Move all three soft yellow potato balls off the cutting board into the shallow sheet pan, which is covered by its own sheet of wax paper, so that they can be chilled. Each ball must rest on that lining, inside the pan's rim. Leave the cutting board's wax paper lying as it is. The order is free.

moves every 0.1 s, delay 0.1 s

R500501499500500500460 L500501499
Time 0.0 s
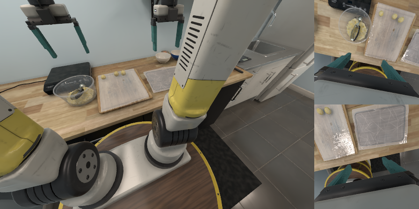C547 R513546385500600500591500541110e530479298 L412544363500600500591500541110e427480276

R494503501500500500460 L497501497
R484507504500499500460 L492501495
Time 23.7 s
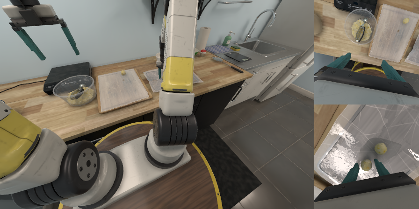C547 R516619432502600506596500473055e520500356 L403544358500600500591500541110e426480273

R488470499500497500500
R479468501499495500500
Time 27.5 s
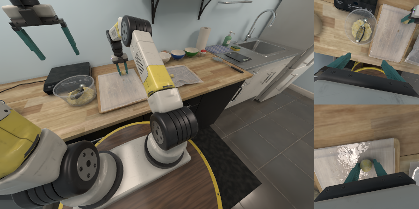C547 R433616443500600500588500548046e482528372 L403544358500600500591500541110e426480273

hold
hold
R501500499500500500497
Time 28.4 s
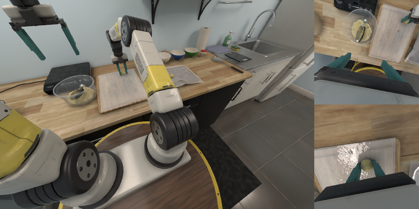C547 R433616443500600500588500548039e481528372 L403544358500600500591500541110e426480273

R501500499500500500497
hold
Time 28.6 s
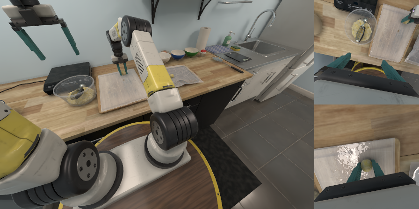C547 R433616443500600500588500548036e481528372 L403544358500600500591500541110e426480273

hold
R500492499
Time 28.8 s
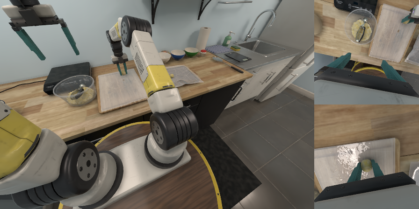C547 R433616443500600500588500548034e481528372 L403544358500600500591500541110e426480273

R500483499
R501476498
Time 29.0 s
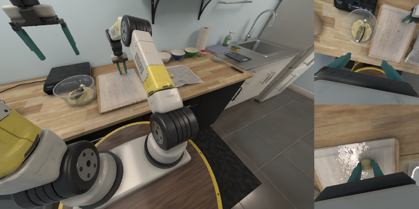C547 R433613444500600500588500548034e481528372 L403544358500600500591500541110e426480273

R501476498
R501486499
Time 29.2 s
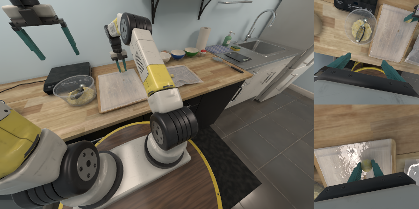C547 R433608443500600500588500548034e482526371 L403544358500600500591500541110e426480273

R501496499
hold
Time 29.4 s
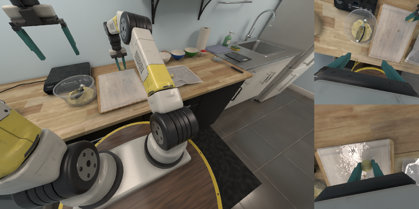C547 R433605443500600500588500548034e482525371 L403544358500600500591500541110e426480273

hold
R510498499500501500500
R521495499500502500500
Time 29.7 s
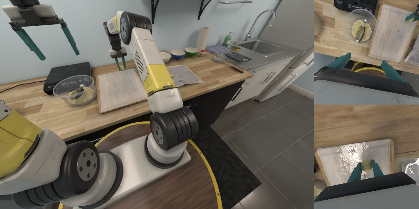C547 R433605443500600500588500548034e482525371 L403544358500600500591500541110e426480273

R532493499500504501500
R539493499500505501500
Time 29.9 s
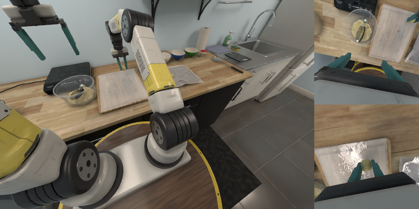C547 R437604443500600500589500546034e485523370 L403544358500600500591500541110e426480273

R546493499500507500500
R550494499500509500500
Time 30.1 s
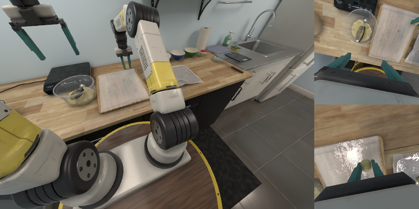C547 R446603443500600500590500543034e490518369 L403544358500600500591500541110e426480273

R553496499500510500500
R553497499500510500500
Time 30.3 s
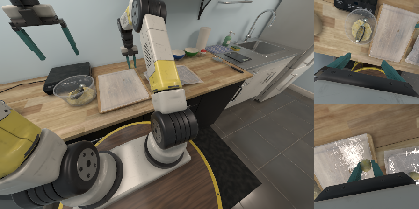C547 R457601443500600500593500537034e497513367 L403544358500600500591500541110e426480273

R552498499500511500500
R553499499500511499500
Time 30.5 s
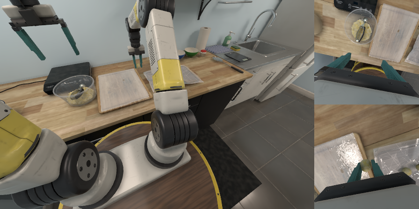C547 R468601444499600500596501529034e503510365 L403544358500600500591500541110e426480273

R553500499500511499500
R553500499499512500500
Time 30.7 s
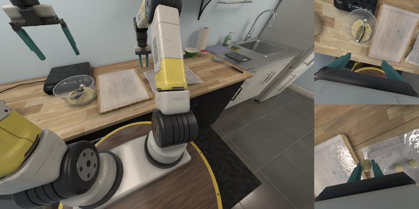C547 R480600444500600501598500521034e508507363 L403544358500600500591500541110e426480273

R552501499499512500500
R552502499500512500500
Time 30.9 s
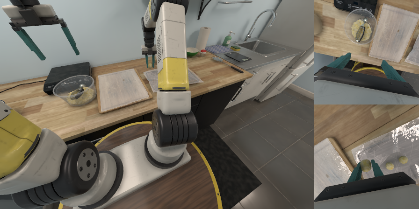C547 R492600444500600500599500512034e513505362 L403544358500600500591500541110e426480273

R552503499500512500500
R552504498500511499500
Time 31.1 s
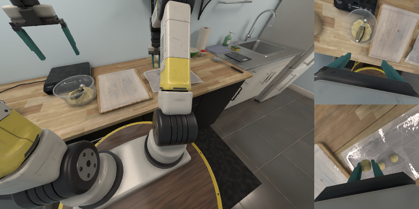C547 R504601444500600500600500502034e517505361 L403544358500600500591500541110e426480273

R552505499500510499500
R552506499500509500500
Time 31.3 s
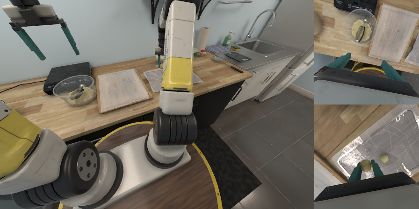C547 R515602443500600500600500493034e522504361 L403544358500600500591500541110e426480273

R552510499501508500500
R550514499501507500500e522508504
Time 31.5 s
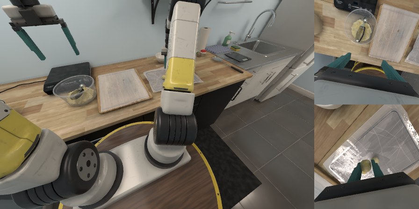C547 R527603444500600499599500486034e526505361 L403544358500600500591500541110e426480273

R542519499500505500500e520511507
R534523499500503499500
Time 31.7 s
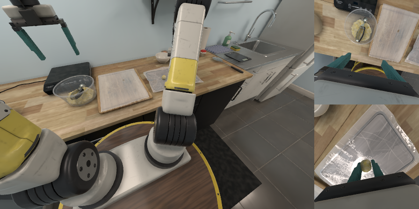C547 R538606444500600500598500481034e531507361 L403544358500600500591500541110e426480273

R522525499
R511523498
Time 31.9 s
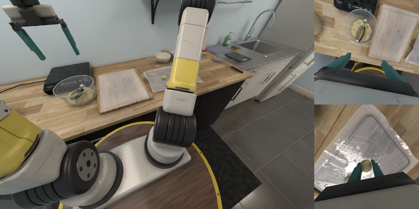C547 R546611444500600500598500478034e534509363 L403544358500600500591500541110e426480273

R504518498
R501511499
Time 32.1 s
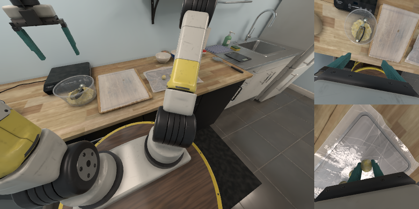C547 R549616444500600500598500478034e536512365 L403544358500600500591500541110e426480273

hold
hold
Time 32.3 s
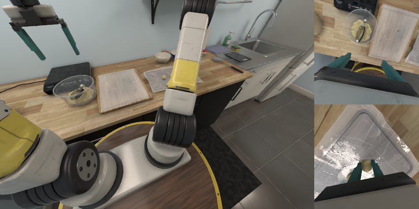C547 R550619444500600500598500478034e536513366 L403544358500600500591500541110e426480273

hold
hold
